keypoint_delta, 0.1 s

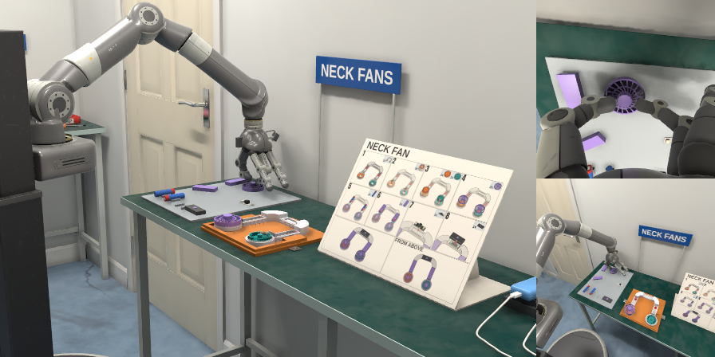R -44 546 2160, 0 100 0, 61 0 -79, 29, tips 0 -27 158, 30 125 157, 0 25 160, -30 124 157. Camera 1378, 0 24 97, 100 -1 0

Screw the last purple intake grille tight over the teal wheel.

R500502500502501497497501504t500500500i500500500m500500500
